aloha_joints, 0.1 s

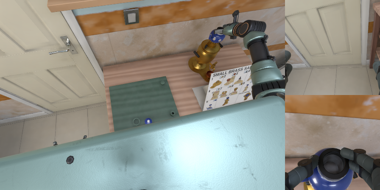R joints 21 47 67 48 -42 70, 654 -621 341, 77 -17 -61, -6 -98 19, 37, tips 0 -29 145, 12 20 145, -12 31 147. L joints -50 15 92 45 26 49, 250 373 103, 88 21 -42, 8 -95 -30, 126, tips 0 75 145, 12 -74 147, -12 -74 147. Torso joints 888. Base. Camera 109 -14 867, 40 -9 -91, -22 -98 0
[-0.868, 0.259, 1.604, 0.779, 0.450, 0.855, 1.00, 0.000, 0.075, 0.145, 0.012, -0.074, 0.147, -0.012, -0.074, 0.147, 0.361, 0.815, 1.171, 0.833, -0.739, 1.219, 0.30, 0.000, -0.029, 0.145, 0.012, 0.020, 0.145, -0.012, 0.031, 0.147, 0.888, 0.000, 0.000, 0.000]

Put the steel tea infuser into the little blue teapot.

[-0.869, 0.258, 1.605, 0.780, 0.450, 0.852, 1.00, 0.000, 0.075, 0.145, 0.012, -0.074, 0.147, -0.012, -0.074, 0.147, 0.364, 0.813, 1.166, 0.833, -0.740, 1.216, 0.18, 0.000, -0.020, 0.144, 0.012, 0.020, 0.145, -0.012, 0.019, 0.145, 0.888, 0.000, 0.000, 0.000]
